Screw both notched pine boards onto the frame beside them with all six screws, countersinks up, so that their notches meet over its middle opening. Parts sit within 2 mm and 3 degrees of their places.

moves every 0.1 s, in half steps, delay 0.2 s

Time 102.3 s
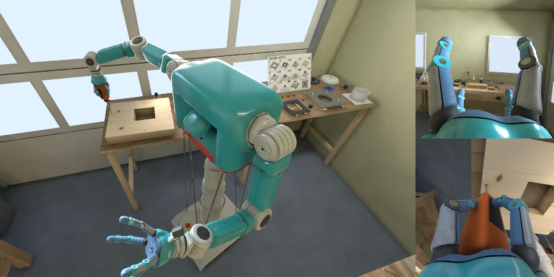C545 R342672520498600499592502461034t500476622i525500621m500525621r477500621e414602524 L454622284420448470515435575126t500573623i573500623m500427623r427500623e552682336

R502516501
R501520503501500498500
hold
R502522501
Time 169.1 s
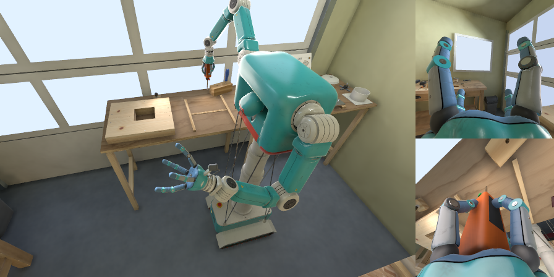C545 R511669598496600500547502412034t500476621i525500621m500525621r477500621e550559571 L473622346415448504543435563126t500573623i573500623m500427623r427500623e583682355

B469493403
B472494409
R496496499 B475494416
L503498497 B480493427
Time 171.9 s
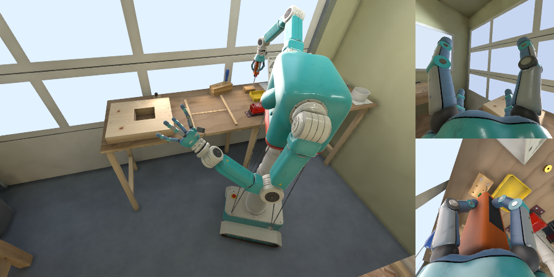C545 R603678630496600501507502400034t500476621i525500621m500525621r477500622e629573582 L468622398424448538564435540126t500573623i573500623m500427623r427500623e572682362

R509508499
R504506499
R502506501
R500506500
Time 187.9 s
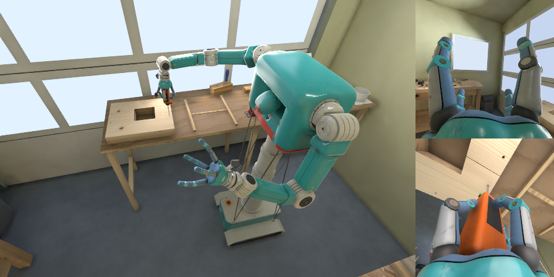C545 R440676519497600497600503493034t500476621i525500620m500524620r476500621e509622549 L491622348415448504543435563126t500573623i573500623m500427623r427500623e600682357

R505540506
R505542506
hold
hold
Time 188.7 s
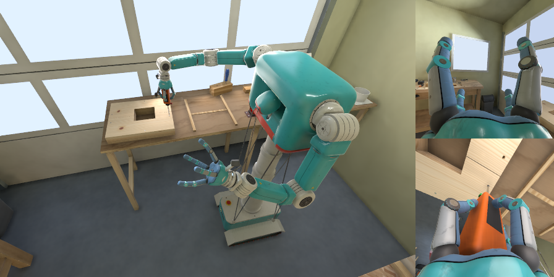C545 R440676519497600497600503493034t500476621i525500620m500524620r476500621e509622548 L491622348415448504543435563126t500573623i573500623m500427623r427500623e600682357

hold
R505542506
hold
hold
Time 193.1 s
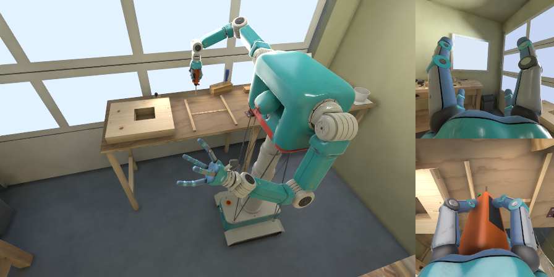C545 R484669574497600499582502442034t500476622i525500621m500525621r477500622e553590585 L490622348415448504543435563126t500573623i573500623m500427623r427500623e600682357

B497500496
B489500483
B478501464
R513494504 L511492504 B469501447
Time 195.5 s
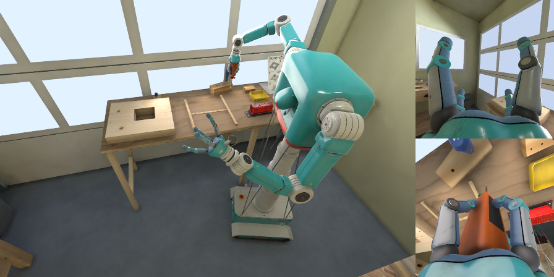C545 R554670606497600500559502419034t500476622i525500621m500525621r477500622e621586593 L494622384419448528558435549126t500573623i573500623m500427623r427500623e602682362

R583494557500526500500
R587494558501526498500
R587494556501526498500
R585496556502524501500
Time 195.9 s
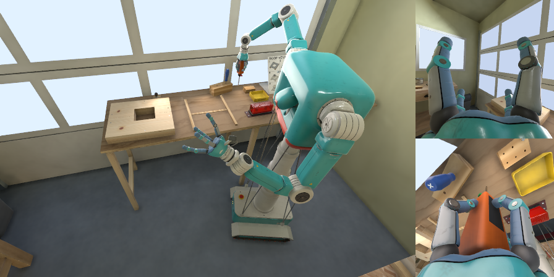C545 R571670617496600500543502410034t500476622i525500621m500525621r477500622e623572588 L494622384419448528558435549126t500573623i573500623m500427623r427500623e602682362

R584498553502524501500
R581502550501524498500
R574508546501520498500
R553518531500514500500
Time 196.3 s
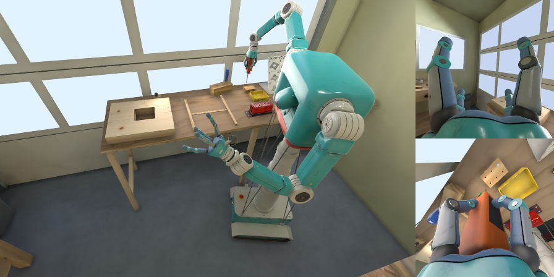C545 R589670629497600501526502403034t500476622i525500621m500525621r477500622e625568586 L494622384419448528558435549126t500573623i573500623m500427623r427500623e602682362

R530526518500508500500
R513526506
R504522501i458500466m501458467
hold
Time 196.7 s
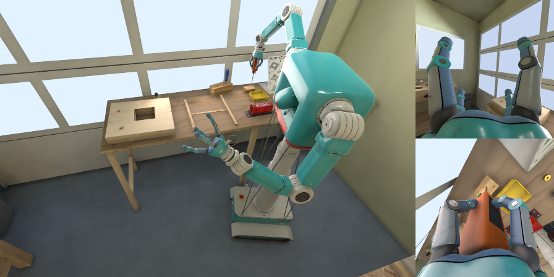C545 R601674636497600501515502401034t500476622i525500621m500525621r477500622e626571588 L494622384419448528558435549126t500573623i573500623m500427623r427500623e602682362

R503500499
hold
R501496498
hold
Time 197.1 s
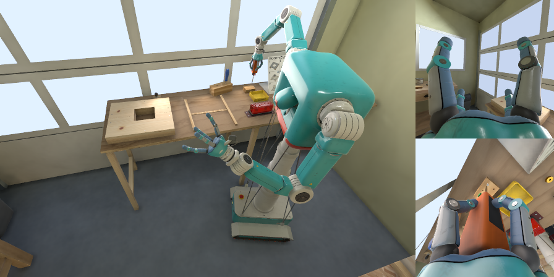C545 R601678637497600502514502401034t500476622i525500621m500525621r477500622e626573589 L494622384419448528558435549126t500573623i573500623m500427623r427500623e602682362

R504500499
R509506499
R509508499
R504506499
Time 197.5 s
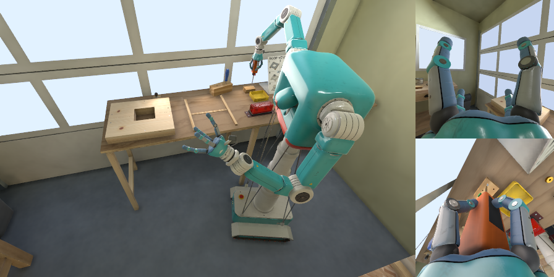C545 R601678636497600502514502401034t500476622i525500621m500525621r477500622e626574589 L494622384419448528558435549126t500573623i573500623m500427623r427500623e602682362

R500506500
R500506500
R501504498
R501504498
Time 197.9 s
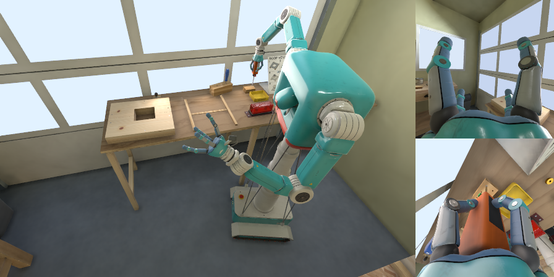C545 R602680636497600502514502401034t500476622i525500621m500525621r477500622e626575589 L494622384419448528558435549126t500573623i573500623m500427623r427500623e602682362

hold
hold
hold
R503496499
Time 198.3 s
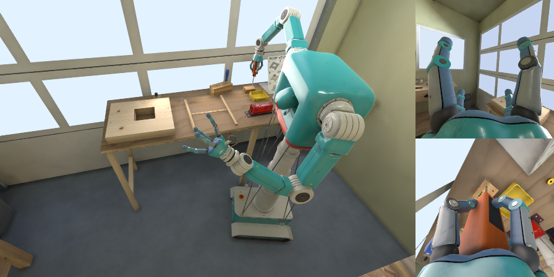C545 R602681636497600502514503401034t500476621i525500621m500525621r477500622e626575589 L494622384419448528558435549126t500573623i573500623m500427623r427500623e602682362

R503488499
R500470500
R500452500
R500438500
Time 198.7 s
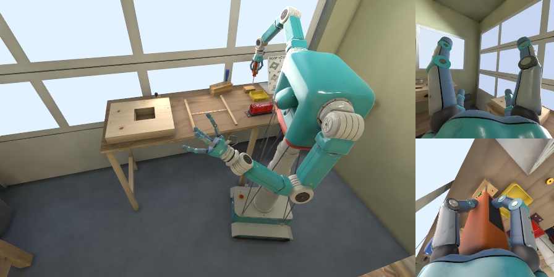C545 R602680636498600502514502401034t500476622i525500621m500525621r477500622e626575589 L494622384419448528558435549126t500573623i573500623m500427623r427500623e602682362

R501432498
R500430500
R501436498m501458467
R501458498m501458467
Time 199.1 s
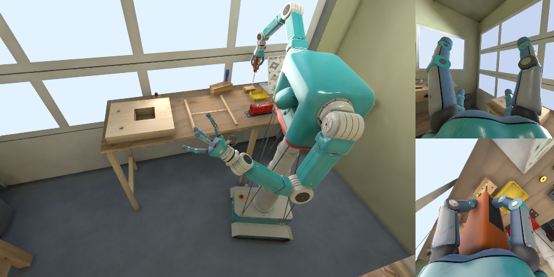C545 R602669636497600502514502401034t500476622i525500621m500525621r477500622e627567585 L494622384419448528558435549126t500573623i573500623m500427623r427500623e602682362

Rm501458467
Rt500530482m501458467
Rm501458467
R499496497m501458467
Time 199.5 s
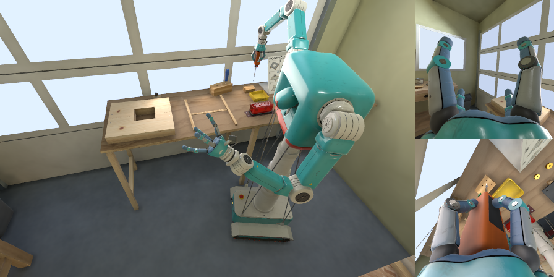C545 R602660636497600502514502401034t500476622i525500621m500525621r477500622e627562582 L494622384419448528558435549126t500573623i573500623m500427623r427500623e602682362

R481494488500494500500i458500465m501458466
R460494475500488500500m501458466
R439496460500482500500m501458466
R422496449498478499500m501458466
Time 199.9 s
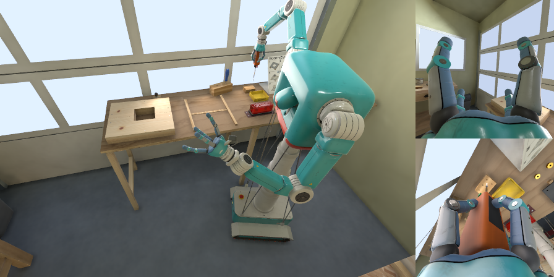C545 R600660635497600501516502401035t500476622i525500621m500524621r476500622e627562582 L494622384419448528558435549126t500573623i573500623m500427623r427500623e602682362

R417496445498476499500m501458466
R415496442499476502500m501458466
R415496442499476502500m501458466
R415496442500474500500m501458466e489524515
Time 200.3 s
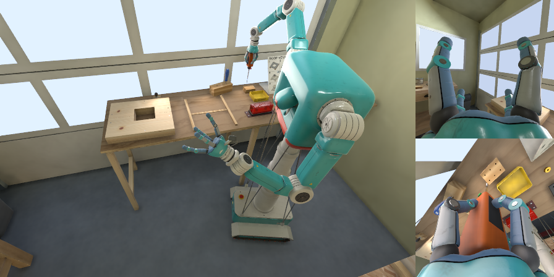C545 R585660625498600500531501405035t500476622i525500621m500524621r476500622e624562582 L494622384419448528558435549126t500573623i573500623m500427623r427500623e602682362

R415496442500474500500m501458466
R417496445499476502500m501458466
R433496454497480501500m501458466
R450494466499484502500m501458466
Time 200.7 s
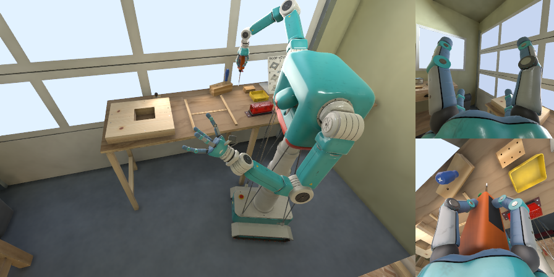C545 R566660613497600500549502413035t500476622i525500621m500524621r476500622e621566585 L494622384419448528558435549126t500573623i573500623m500427623r427500623e602682362

R474494483m501458466
Rm501458466
Rm501458466
R501496498m501458467r540501471
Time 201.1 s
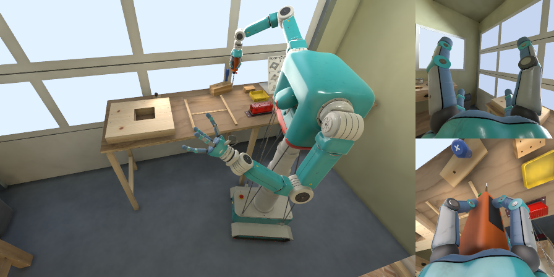C545 R555660606497600500558502419035t500476622i525500621m500524621r477500622e621576590 L494622384419448528558435549126t500573623i573500623m500427623r427500623e602682362

Rm501458467
Rm501458467 B501500501
Rm501458466 B508500506
Rm501458466 B521500515
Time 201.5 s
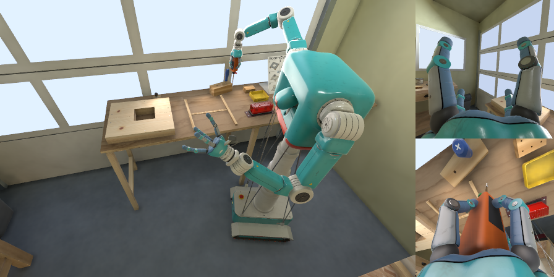C545 R555660606497600500558502419035t500476622i525500621m500524621r476500622e621577590 L494622384419448528558435549126t500573623i573500623m500427623r427500623e602682362

Rm501458466 B535501528
R484498497m501458467 L486504498 B546501539
R489496496501498498500m501458467 B554501544
Rm501458467 L501498498 B556502548
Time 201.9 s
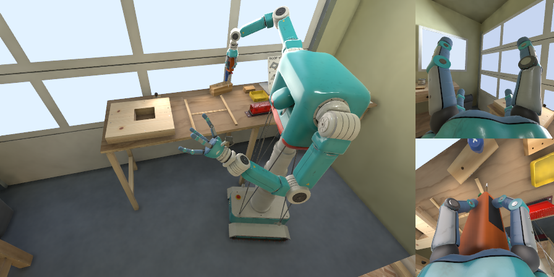C545 R542660604496600500561502420035t500476622i525500621m500524621r476500622e607576590 L488622380418448525557435550126t500573623i573500623m500427623r427500623e596682361

Rm501458466 B554503545
Rm501458466 B548504536
Rm501458466 B537504525
Rm501458467 L508494502 B524505510
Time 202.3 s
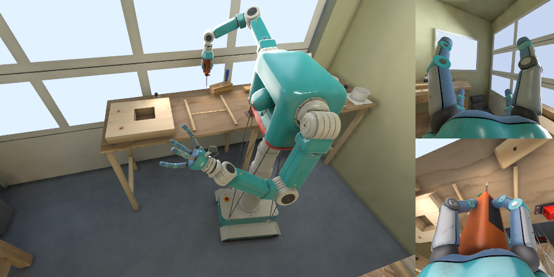C545 R498660593497600499571502429035t500476622i525500621m500524621r476500622e566577588 L473622364416448514550435557126t500573623i573500623m500427623r427500623e583682359

R513494504m501458467 L509492505
Rm501458466
Rm501458466
Rm502458466
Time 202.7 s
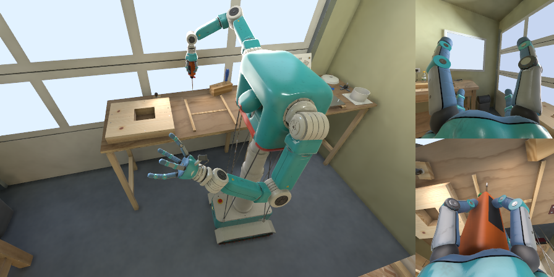C545 R478661586498600499575501434035t500476622i525500621m500524621r476500622e547577585 L466623356415448510546435560126t500573623i573500623m500427623r427500623e577682358

Rm502458466
Rm502458466 L500498500
Rm502458466
Rm502458466
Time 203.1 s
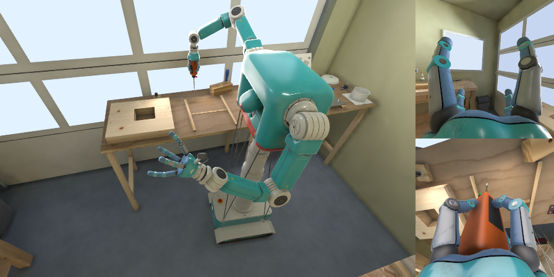C545 R479660586497600499574502433035t500476622i525500621m500524621r476500622e548577585 L466623357415448510547435560126t500573623i573500623m500427623r427500623e576682358

R500496500m502458466
Rm502458466
R495496494500498500500m502458466 B500500500
R482494478500492500500m502458466
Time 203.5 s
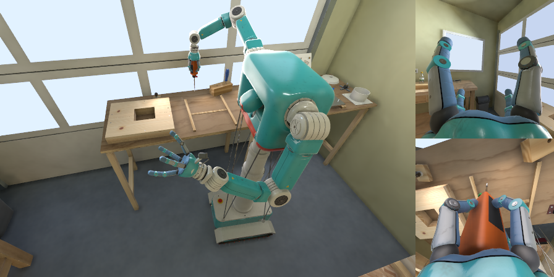C545 R480660587497600499574502433035t500476622i525500621m500524621r476500622e548577585 L466622357415448510547435560126t500573623i573500623m500427623r427500623e577682358

R464496462500486500500m502458466
R445498449500482500500m502458466
R430496434500478500500m502458466
R423494426500476500500m502458466
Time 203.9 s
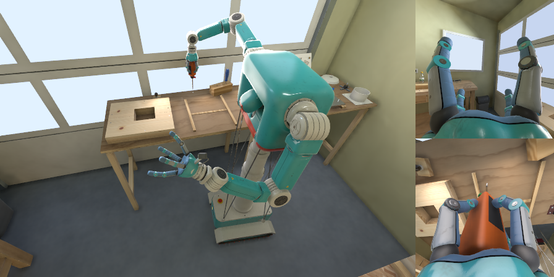C545 R476660582497600499578501437035t500476622i525500621m500524621r476500622e548590589 L466622357415448510547435560126t500573623i573500623m500427623r427500623e576682358

R422494421499474502500m502458466
R422494421499474502500m502458466
R424494422499476502500m502458466
R426494421499478502500m502458466
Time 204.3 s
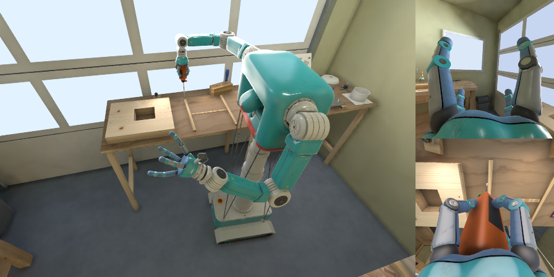C545 R460661567498600498588501452035t500476622i525500621m500524621r476500622e531611586 L466622357415448510547435560126t500573623i573500623m500427623r427500623e577682358

R430496422499478502500m502458466
R438500430500480500500m502458466
R451506443500486500500i458500464m502458466
R473512466499492502500m502458466
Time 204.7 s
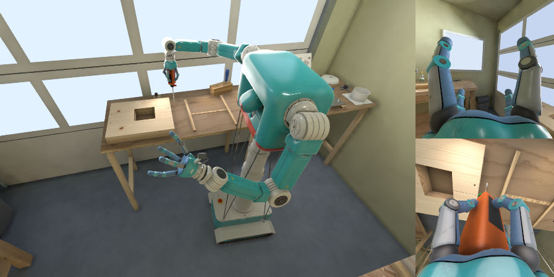C545 R443661550498600498595501469035t500476622i525500621m500524621r476500622e513618573 L466622357415448510547435560126t500573623i573500623m500427623r427500623e577682358

R491514487m502458466
R501508498m502458466
Rm502458466
Rm502458466
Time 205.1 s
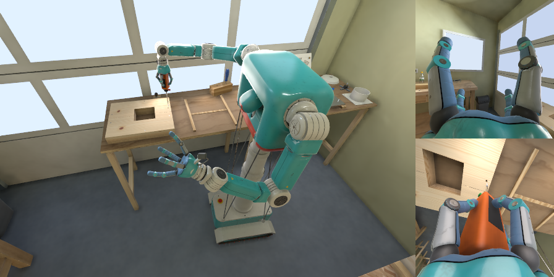C545 R436664541498600498597501476035t500476622i525500621m500524621r476500622e506620565 L466622357415448510547435560126t500573623i573500623m500427623r427500623e577682358

Rm502458466
Rm502458466
Rm502458466
R504492501m502458466
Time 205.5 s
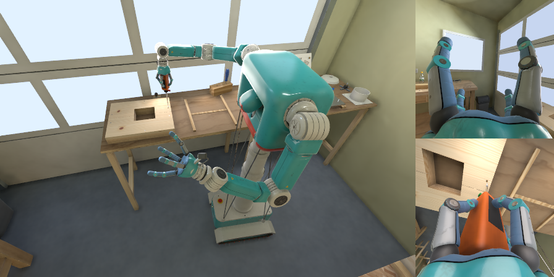C545 R435664541498600498597501476035t500476622i525500621m500524621r476500622e506620565 L466622357415448510547435560126t500573623i573500623m500427623r427500623e577682358

R504492501m502458466
Rm502458466
Rm502458466
Rm502458466
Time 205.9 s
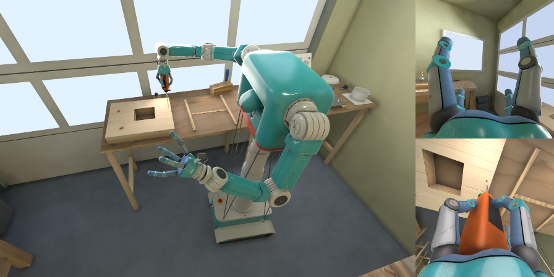C545 R436664541498600498597501476035t500476622i525500621m500524621r476500622e506620566 L466622357415448510547435560126t500573623i573500623m500427623r427500623e577682358

Rm502458466
R502498501m502458466
R499502502m502458466
R497506503m502458466
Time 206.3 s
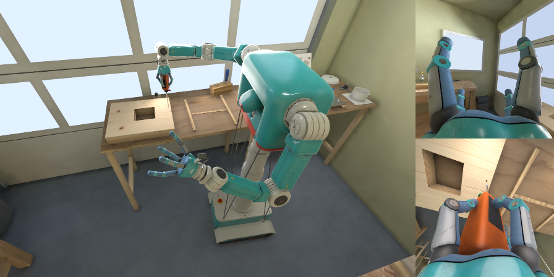C545 R436664541498600497597501476035t500476622i525500621m500524621r476500622e506620566 L466622357415448510547435560126t500573623i573500623m500427623r427500623e577682358

R497504503m502458466
R497504501m502458466
R500506500t500529482m502458465
R502506501m502458465
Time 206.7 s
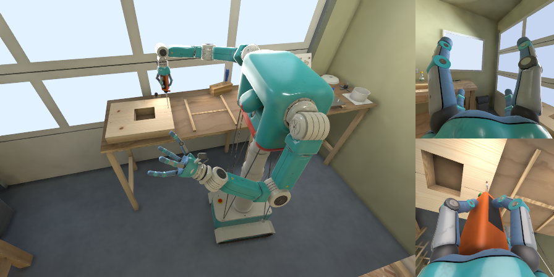C545 R435666542498600497597501476035t500476622i525500621m500524621r476500622e506621565 L466622357415448510547435560126t500573623i573500623m500427623r427500623e577682358

R502506501m502458465
R502506501m502458466
R502506501m502458465
R503506499m502458465
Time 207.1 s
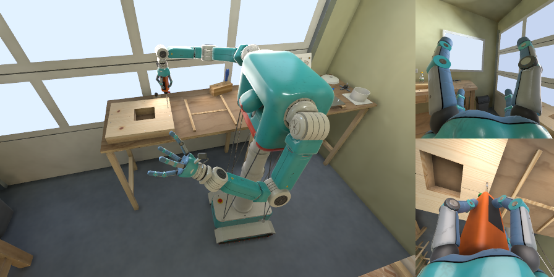C545 R435668542498600497597501476035t500476622i525500621m500524621r476500622e506622565 L466622357415448510547435560126t500573623i573500623m500427623r427500623e577682358

R503506499m502458465
R503506499m502458465
R502508501m502458465
R504508501m502458465
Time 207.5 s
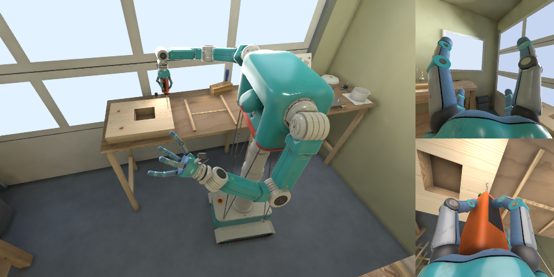C545 R435671542498600497597501476035t500476622i525500621m500524621r476500622e506623565 L466622357415448510547435560126t500573623i573500623m500427623r427500623e577682358

R504506501m502458465
R502506501m502458466
R502506501m502458466
Rm502458466
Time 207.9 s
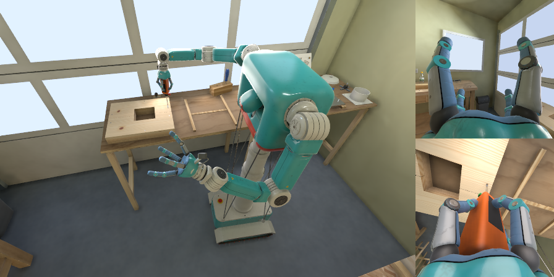C545 R435672542497600497597502476034t500476622i525500621m500524621r476500622e506624565 L466622357415448510547435560126t500573623i573500623m500427623r427500623e576682358

Rm502458466
Rm502458466
Rm502458466
R502510501m502458466
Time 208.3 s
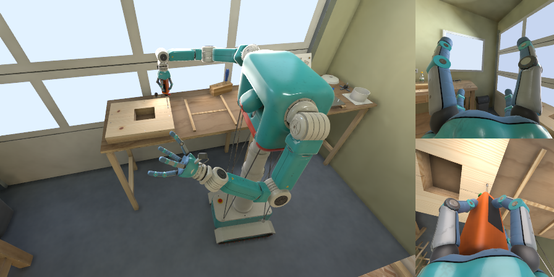C545 R435672542497600497597502476034t500476622i525500621m500524621r476500622e506624564 L466622357415448510547435560126t500573623i573500623m500427623r427500623e577682358

R502516501m502458466
R502522501m502458466
R503528503501500498500i458500465m502458466
R503532503t500531480i459500471m500459470r541500468
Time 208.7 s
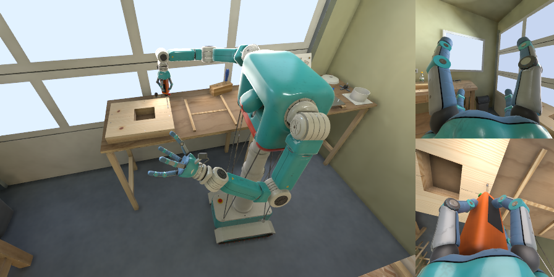C545 R435673542497600497597502476034t500476622i524500620m500524621r476500622e506624564 L467622357415448510547435560126t500573623i573500623m500427623r427500623e577682358

R503534503
R503536503
R503536503
R503538503
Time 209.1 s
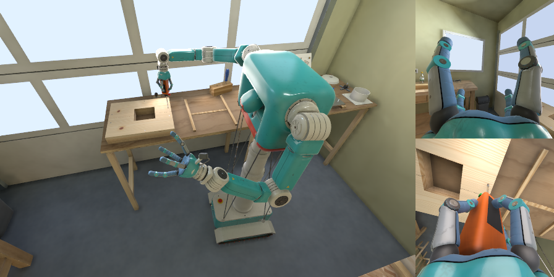C545 R435673541496600497597503476034t500476622i524500620m500524621r476500622e506624564 L467622356415448510547435560126t500573623i573500623m500427623r427500623e577682358

hold
R505538506
R505538506
R505538506
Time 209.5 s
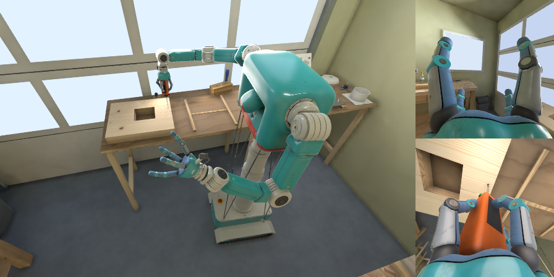C545 R434673541496600498597503476034t500476621i524500620m500524620r476500621e506624564 L467622356415448510547435560126t500573623i573500623m500427623r427500623e577682358

R503540503
hold
hold
R505538506
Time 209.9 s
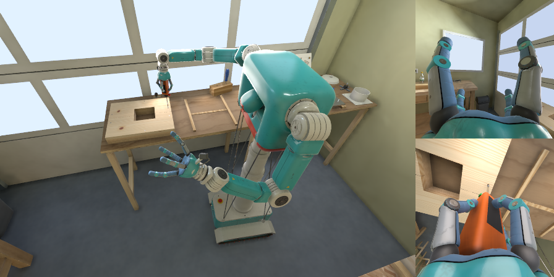C545 R434674541496600497597503477034t500476621i524500620m500524620r476500621e506624564 L467622356415448510547435560126t500573623i573500623m500427623r427500623e577682358

R505538506
R505540506
hold
hold
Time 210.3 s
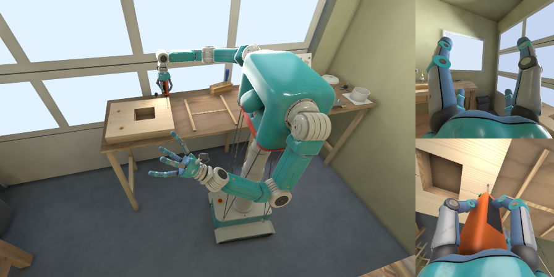C545 R434674541496600498597503477034t500476621i524500620m500524620r476500621e506625564 L467622356415448510547435560126t500573623i573500623m500427623r427500623e577682358

hold
R505540504
hold
hold
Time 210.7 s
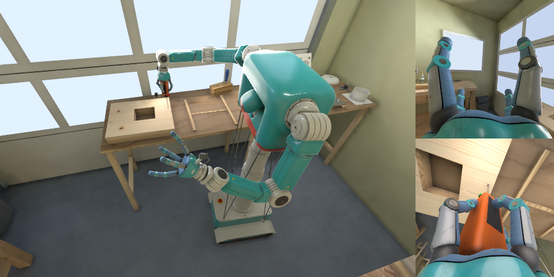C545 R434675541496600498597503477034t500476621i524500620m500524620r476500621e506625564 L467622356415448510547435560126t500573623i573500623m500427623r427500623e577682358

R503540505
hold
hold
R505540506
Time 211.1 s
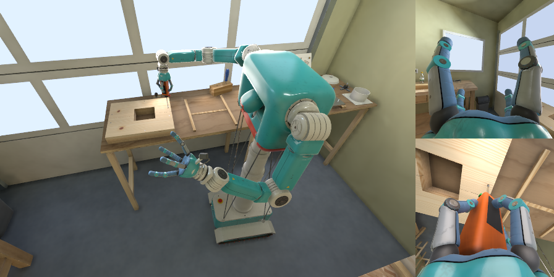C545 R434675541496600498597503477034t500476621i524500620m500524620r476500621e506625564 L467622356415448510547435560126t500573623i573500623m500427623r427500623e577682358

hold
hold
R503540503
hold
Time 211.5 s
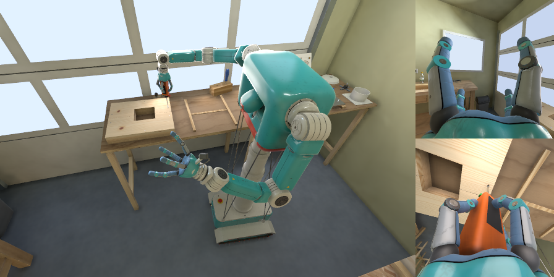C545 R434675541496600498597503477034t500476621i524500620m500524620r476500621e506625564 L467622356415448510547435560126t500573623i573500623m500427623r427500623e577682358

hold
R505540506
hold
hold
